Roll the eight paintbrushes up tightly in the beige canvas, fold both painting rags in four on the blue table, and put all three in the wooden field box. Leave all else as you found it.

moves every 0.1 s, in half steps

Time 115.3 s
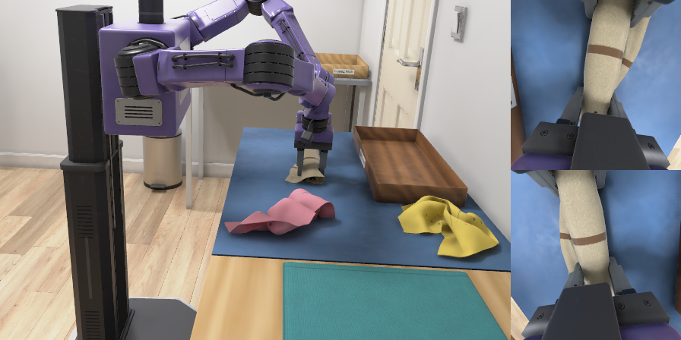C519 R540617586501599513599500489046e507536507 L543617618499599488401500511045e502510675

R500494500 L500496500
R500492500500500500497 L500494500500500500497
R500492500 L500492500
R500490500499500498497 L500490500500500500497
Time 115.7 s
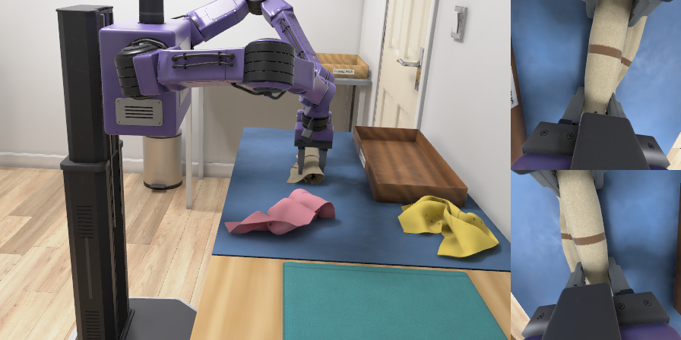C519 R540616586501599513599500489040e506535507 L543616618498599488401500511039e502509675

R500490500 L500490500
R498490501500500500497 L500490500500500500497
R498490501 L500490500
R500490500500500500497 L500490500500500500497
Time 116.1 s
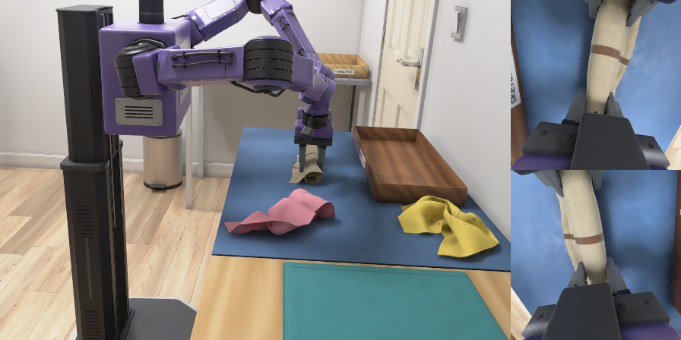C519 R540615586502599512599500489037e506534506 L543615618498599488401500511036e501509675

R500490500 L500490500
R500492500500500500497 L500492500500500500497
R500494500 L500494500
R500496500500500500497 L500496500500500500497
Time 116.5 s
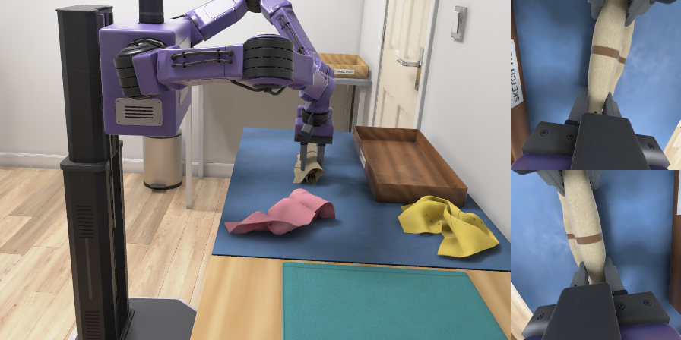C519 R540613586502599512599500489029e506533506 L543613618498599488401500511028e501508676

hold
R498498501500500500497 L500498500500500500497
hold
R500500500500500500497 L500500500500500500497
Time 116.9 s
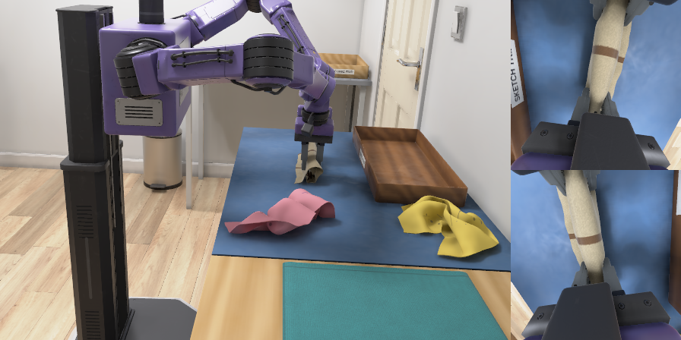C519 R540613586502599512599500489026e506533506 L543613618498599488401500511023e501508676

hold
L500500500500500500497
hold
hold
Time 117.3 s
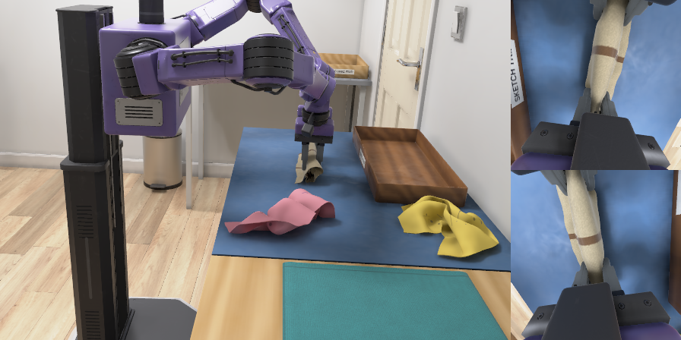C519 R540613586502599512599500489026e506533507 L543613618498599488401500511021e501508676

hold
hold
hold
hold
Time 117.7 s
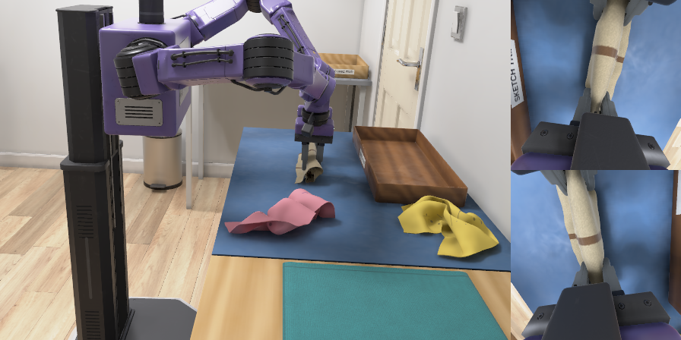C519 R540613586502599512599500489026e506533507 L543613618498599488401500511021e501508676

hold
hold
hold
hold
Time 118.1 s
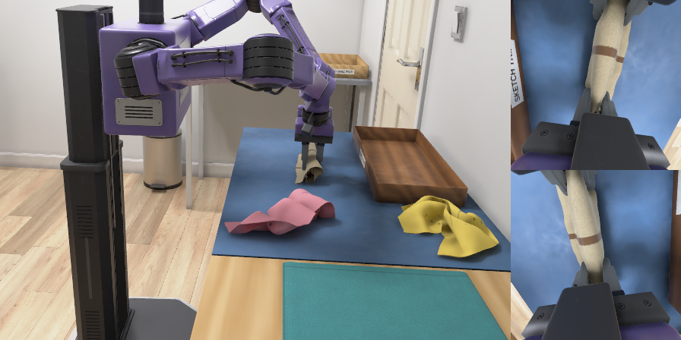C519 R540613586502599512599500489026e506533507 L543613618498599488401500511021e501508676

hold
hold
hold
hold
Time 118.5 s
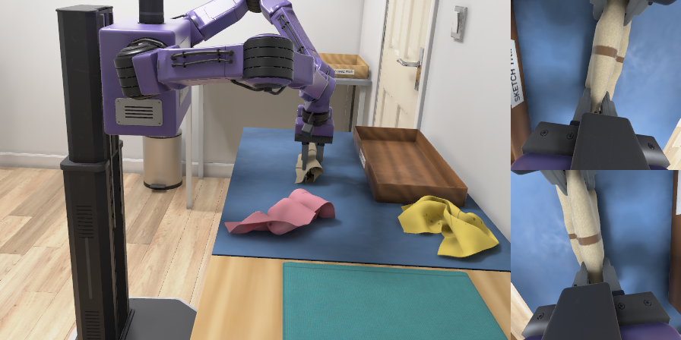C519 R540613586502599512599500489026e506533507 L543613618498599488401500511021e501508676

hold
hold
hold
hold
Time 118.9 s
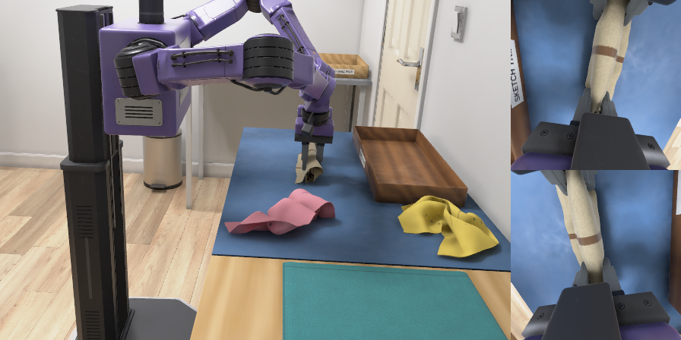C519 R540613586502599512599500489026e506533507 L543613618498599488401500511021e501508676

hold
hold
hold
hold
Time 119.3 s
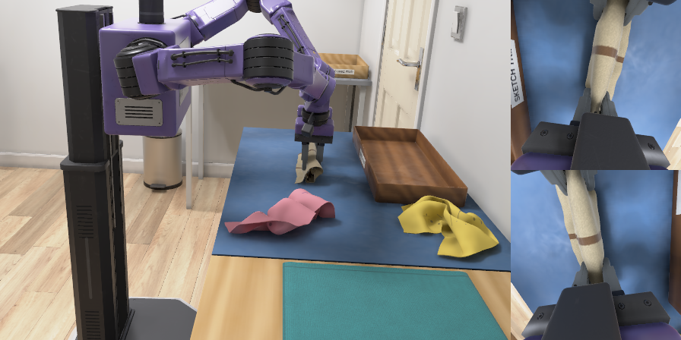C519 R540613586502599512599500489026e506533507 L543613618498599488401500511021e501508676

hold
R499496498 L500496500
R499492498 L500494500
R500488500 L500490500
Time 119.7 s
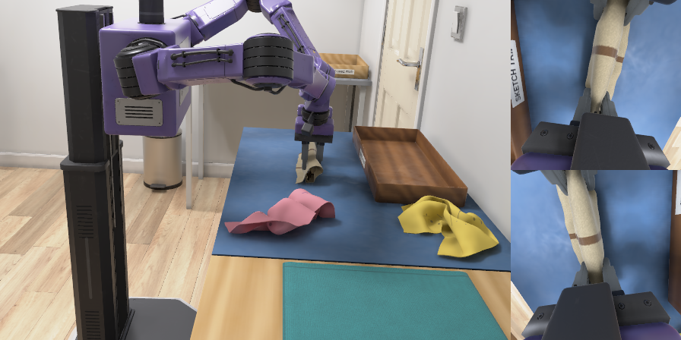C519 R540613586502599512599500489026e506533506 L543613618498599488401500511021e500508676

R498486501 L498486501
R498484501 L498484501
R498482501e499498498 L500482500500500500497
R500482500 L500482500
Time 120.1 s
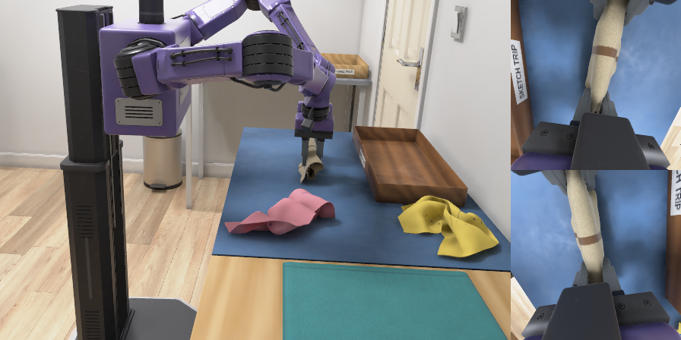C519 R540610586502599512599499489026e506532506 L543610618498599488401500511020e500506676

R499482498 L500482500
R499484498 L500484500
R500484500500500500497 L500484500
R500486500 L500486500
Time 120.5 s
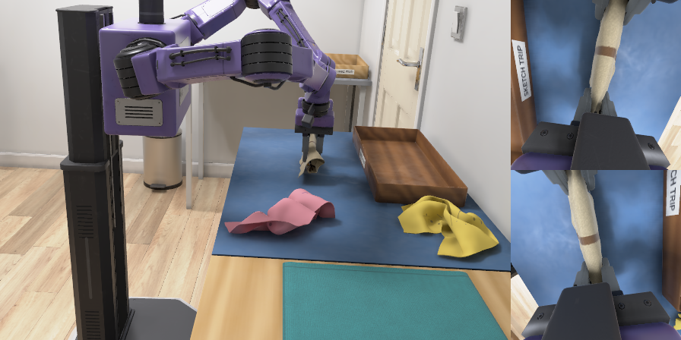C519 R539608586502599512599500489023e505531506 L543608618498599488401500511019e499505677

R500488500 L500488500
R500492500500498500497
hold
R500500500500500500497 L500498500500500500497
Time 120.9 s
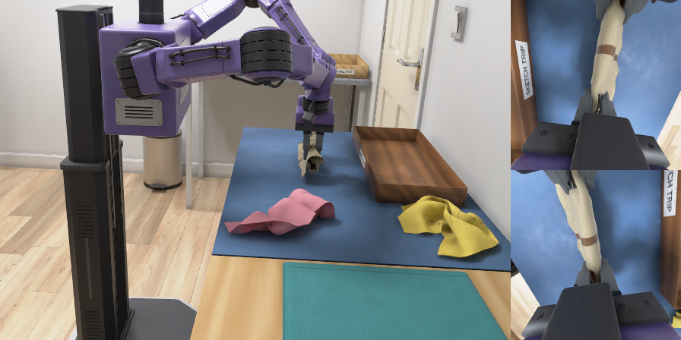C519 R540606586502599512599500489019e505530506 L543606618498599488401500511019e498505677

R500500500
hold
L499500498500500500497
hold
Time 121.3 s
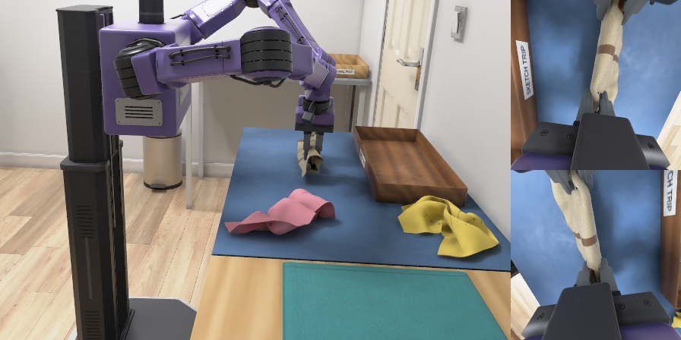C519 R540606586502599512599500489019e505530506 L543606618498599488401500511015e498504677

L499500498500500500497
hold
hold
hold
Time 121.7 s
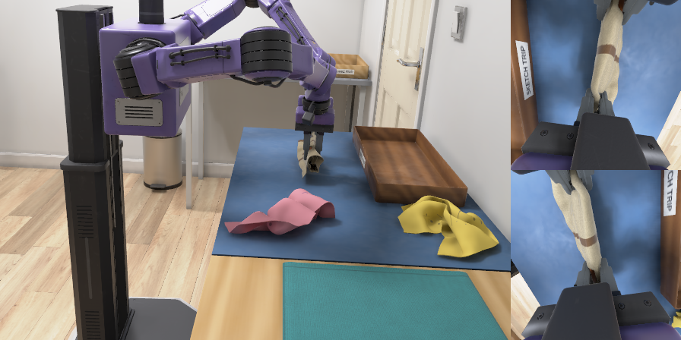C519 R540606586502599512599500489019e505530506 L543606618499599488401500511013e498504677

hold
hold
L500500500500500500497
hold
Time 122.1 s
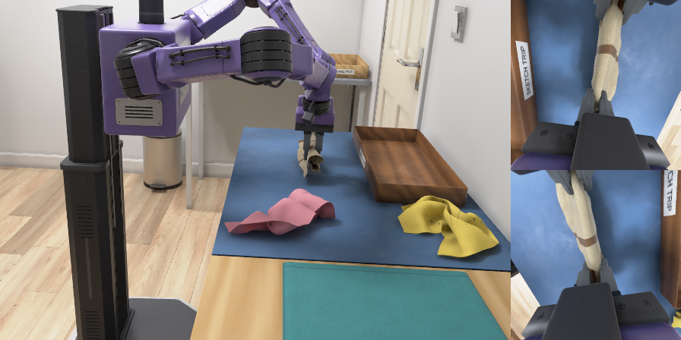C519 R540606586502599512599500489019e505530506 L543606618499599488401500511012e498504677

hold
hold
hold
hold
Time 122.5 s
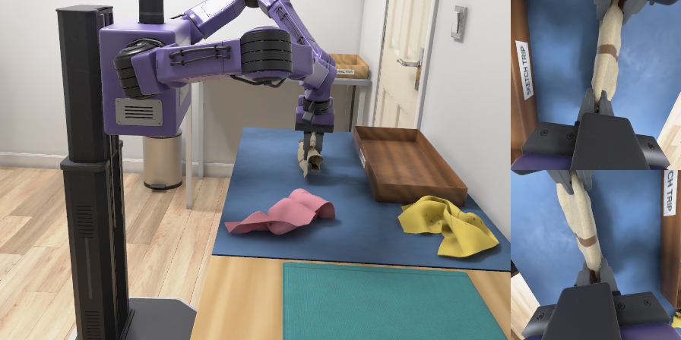C519 R540606586502599512599500489019e505530506 L543606618499599488401500511012e498504677

hold
hold
hold
hold
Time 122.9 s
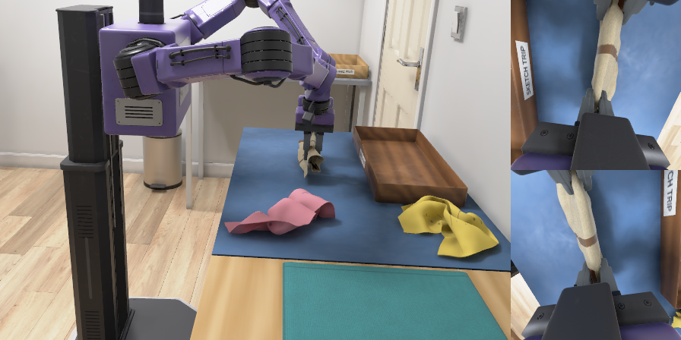C519 R540606586502599512599500489019e505530506 L543606618499599488401500511012e498504677

hold
hold
hold
hold
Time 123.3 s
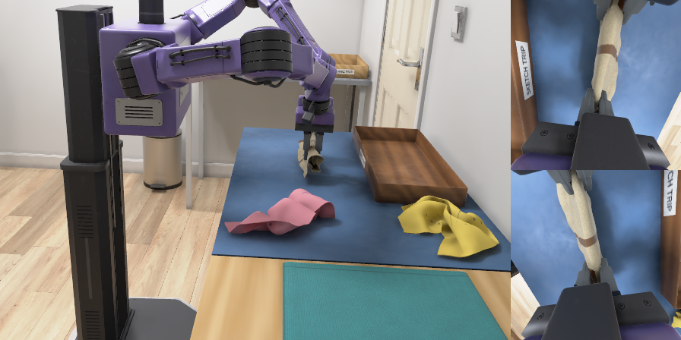C519 R540606586502599512599500489019e505530506 L543606618499599488401500511012e498504677

hold
hold
hold
hold
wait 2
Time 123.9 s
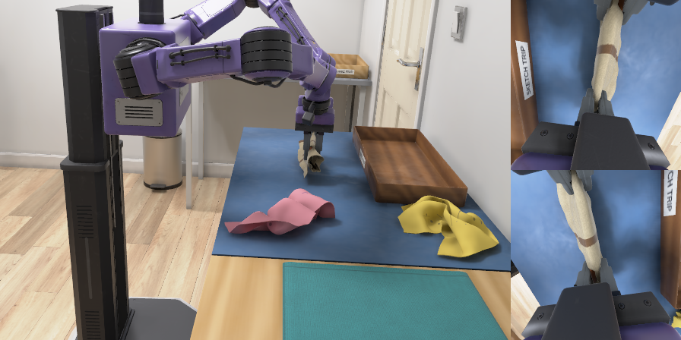C519 R540606586502599512599500489019e505530506 L543606618499599488401500511012e498504677

hold
hold
hold
hold
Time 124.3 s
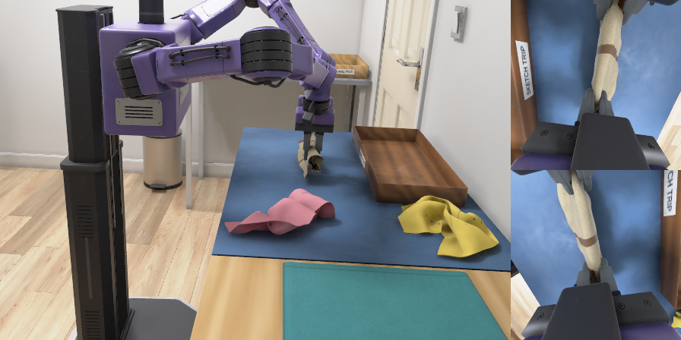C519 R540606586502599512599500489019e505530506 L543606618499599488401500511012e498504677

hold
hold
hold
hold
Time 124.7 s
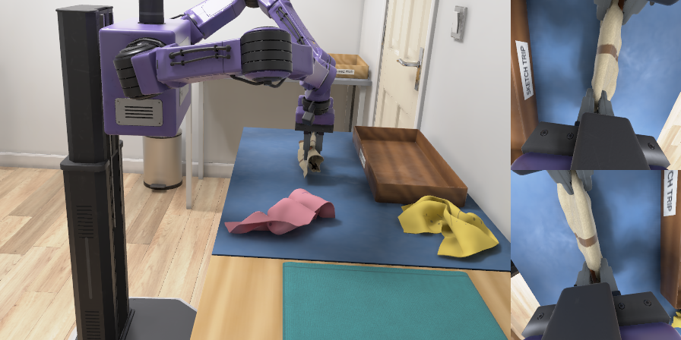C519 R540606586502599512599500489019e505530506 L543606618499599488401500511012e498504677

hold
hold
hold
hold
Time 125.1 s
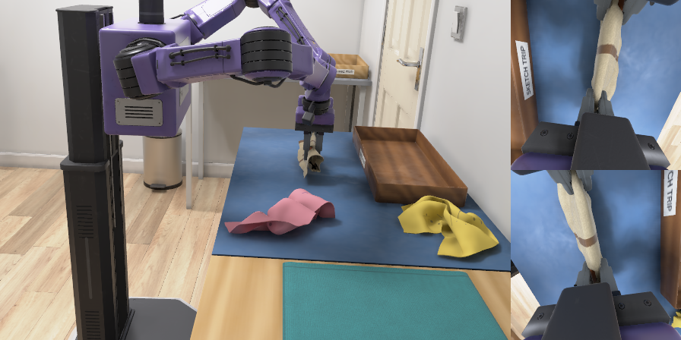C519 R540606586502599512599500489019e505530506 L543606618499599488401500511012e498504677

hold
hold
R500504500 L500504500
R500510500 L500510500
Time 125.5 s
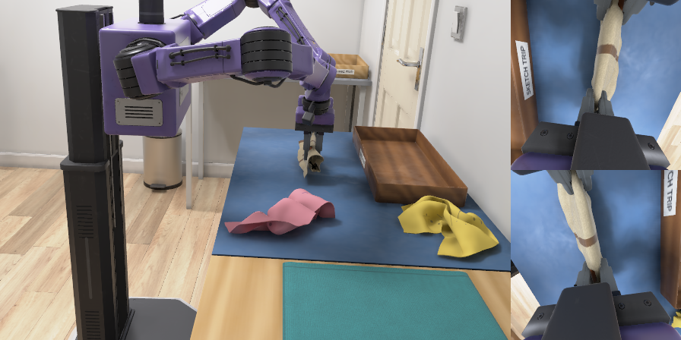C519 R540606586502599512599499489019e505530506 L543606618499599488401500511012e498504677

R500514500 L500514500
R500516500500500500511 L500516500500500500518
R500514500 L498514501
R500512500500500500526 L498512501500500500523
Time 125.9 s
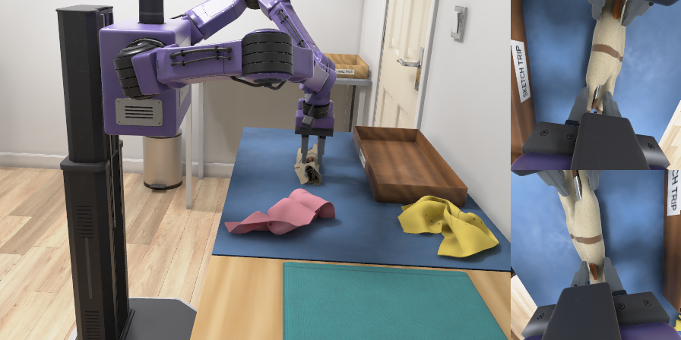C519 R540609586502599512599500489030e505531506 L543609618498599488401500511030e499506676

R498510501 L498510501
R498506501500500500520 L500506500500500500520
R498500501 L500500500
R500494500500500500510 L500494500500500500510
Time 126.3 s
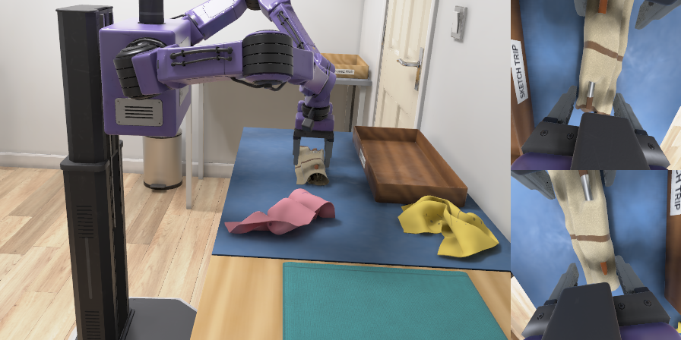C519 R540610586502599512599500489070e506531506 L543610618498599488401500511070e499506676

R500482500 L500482500e495496510
R500472500 L500472500
R500458500e493488492 L500458500
R500450500 L500450500
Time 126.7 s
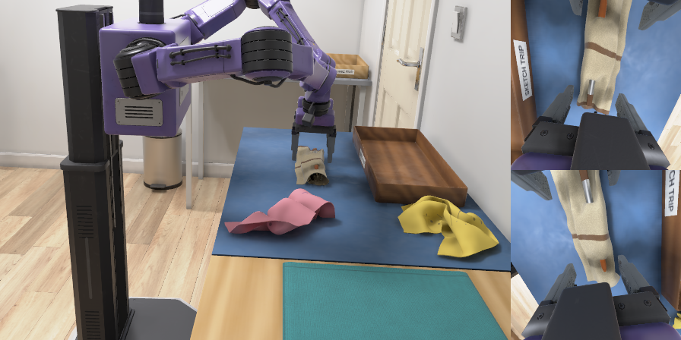C519 R540606586502599512599500489080e505530506 L543606618498599488401500511080e498505677

R499448498 L499448498
R499454498 L499454498
R500468500 L498470501
L500484500
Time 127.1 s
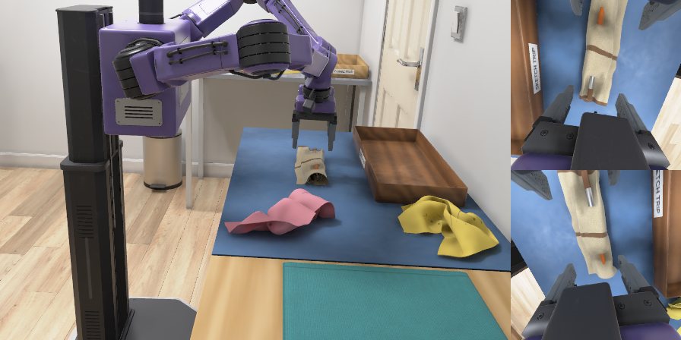C519 R539599586502599512599499489080e504526505 L543599618499599488401500511080e495502679

hold
hold
hold
hold
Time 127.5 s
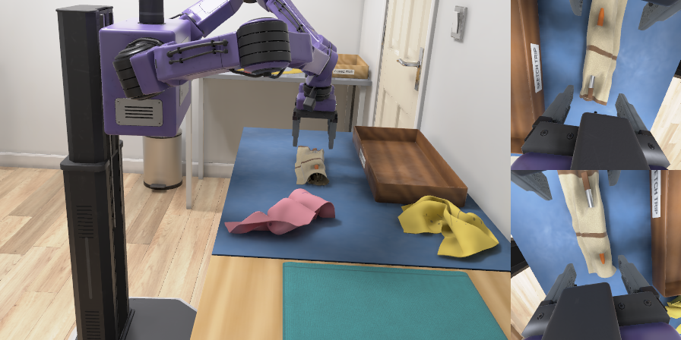C519 R540598586502599512599500489080e504526505 L543598618498599488401500511080e495501679

L500502500502498499497
L501504502504498499500
L501508504507498499497
L502514506510498499500
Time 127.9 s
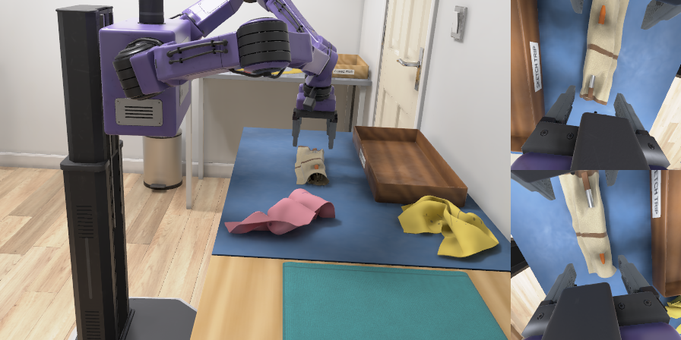C519 R540598586502599512599500489080e504526505 L543599618499600490401500510074e495501678

L505520509513496499497
L506526510514496498500
L508532512511496498497
L506534510510496499500
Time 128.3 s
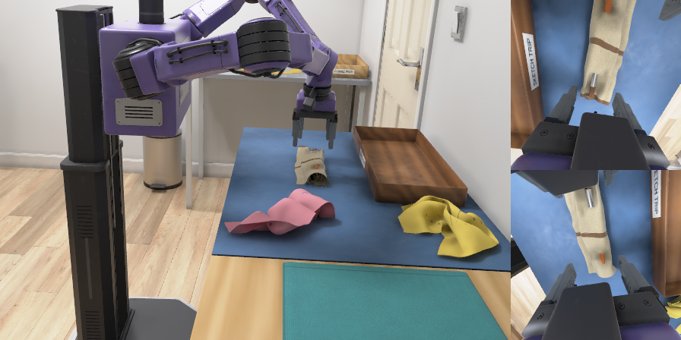C519 R540598586502599512599500489080e504526505 L544603620500600498400500508068e497501673

L506536510507498499497
L505536509
L505538506502500499497
L504536505
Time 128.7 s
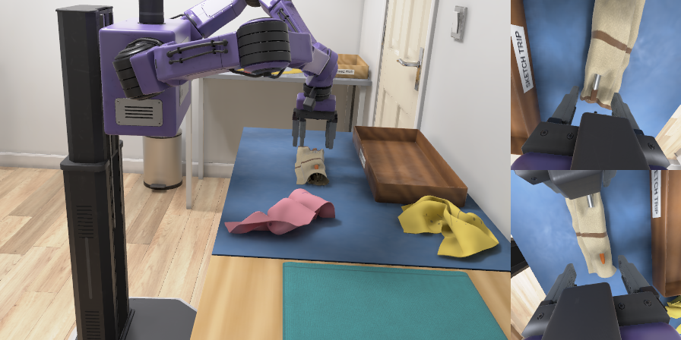C519 R540598586502599512599500489080e504526505 L545609621500600500400500507062e499504670

L503530503500500500497
L500522503
L500512500500500500497
hold
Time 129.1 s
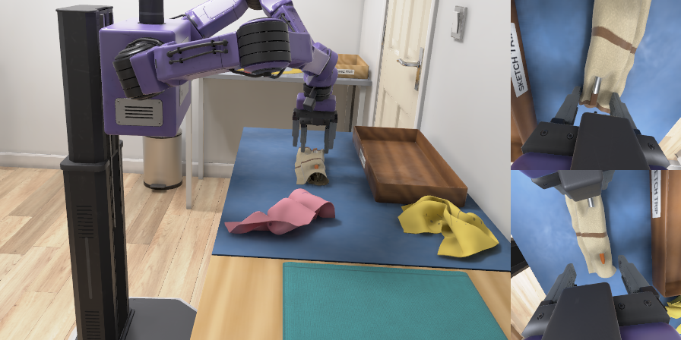C519 R540598586502599512599500489080e504526505 L545613622500600500400500507056e500506669

L499502498499500498497
L500500500
L500500500500500500497
hold
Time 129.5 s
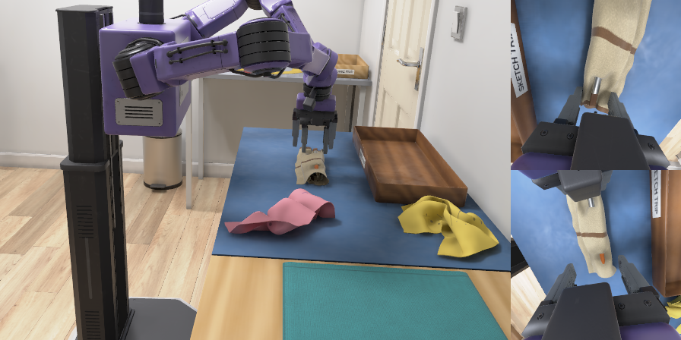C519 R540598586502599512599500489080e504526505 L545613622500600500400500507050e500506670

L500500500500500500497
hold
L498500501500500500497
hold
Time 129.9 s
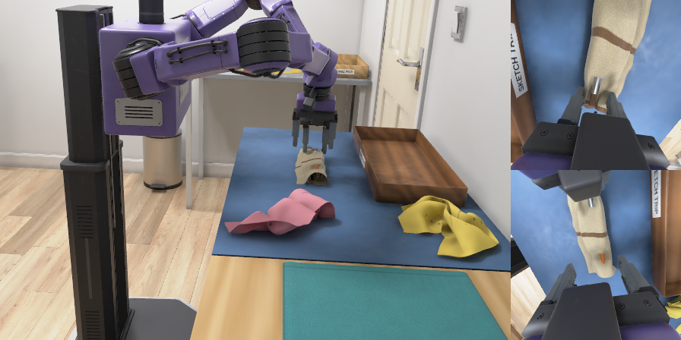C519 R540598586502599512599500489080e504526505 L545613622500600500400500507044e500506669

L500500500500500500497
hold
L500498500500500500497
hold
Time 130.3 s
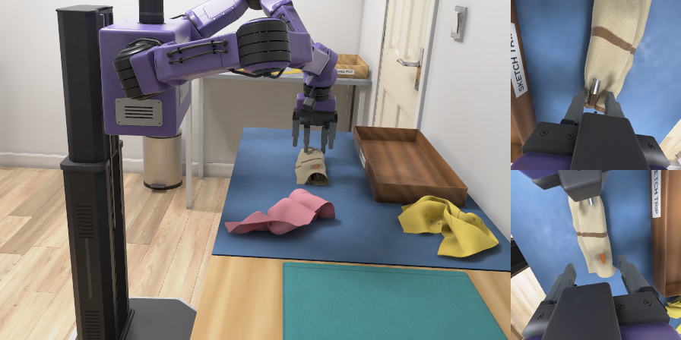C519 R540598586502599512599500489080e504526505 L545613622500600500400500507038e500506669

L500500500500500500497
L500500500
L500500500500500500497
hold
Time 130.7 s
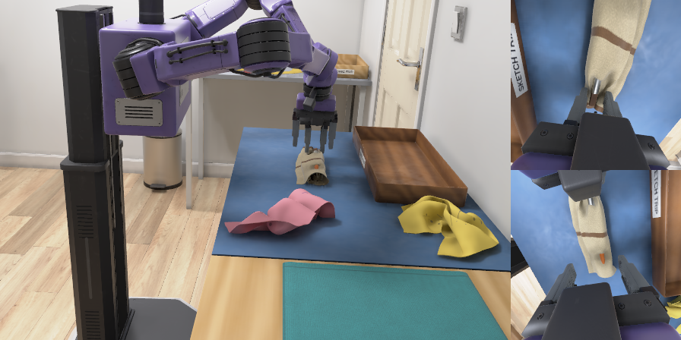C519 R540598586502599512599500489080e504526505 L545613622500600500400500507032e500506669

L500500500500500500497
hold
L500500500500500500497
hold
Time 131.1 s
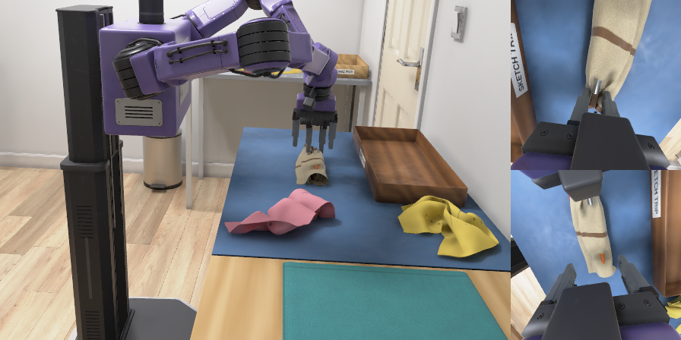C519 R540598586502599512599500489080e504526505 L545613622500600500400500507026e500506669

L500500500500500500497
hold
L500500500500500500497
hold
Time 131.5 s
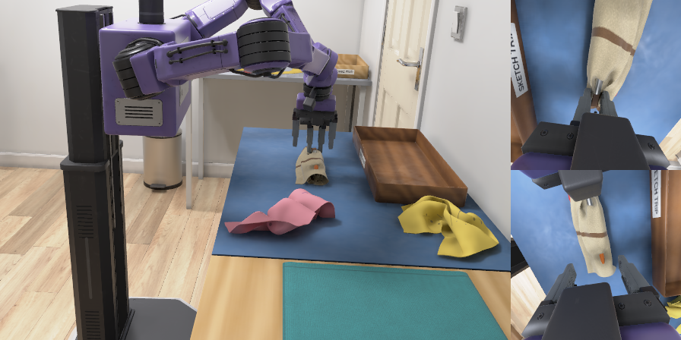C519 R540598586502599512599500489080e504526505 L545613622500600500400500507020e500506669

L500500500500500500497
hold
L499500498500500500497
hold
